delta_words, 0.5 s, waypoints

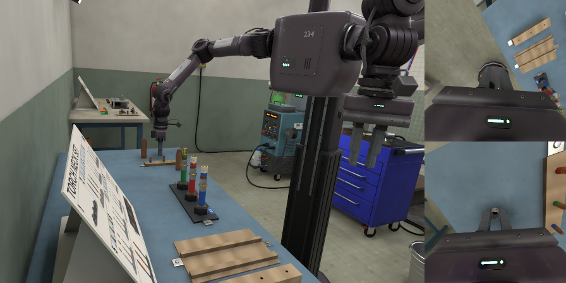R -223 418 1315, 1 100 0, 20 0 -98, 19. L 299 148 512, 0 100 0, -98 0 22, 20. Base. Camera 434, 2 25 97, 100 -8 0

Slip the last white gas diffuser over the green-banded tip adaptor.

R right 54 up 90 near 137 ccw 23 close 19 L right 0 tipaway 0 B500500500
